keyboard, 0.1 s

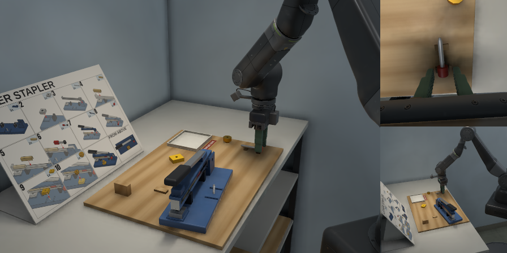R 206 475 1008, 0 100 -1, 45 1 89, 34. Base. Camera 1349, -1 38 93, 100 1 0

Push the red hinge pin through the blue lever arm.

-
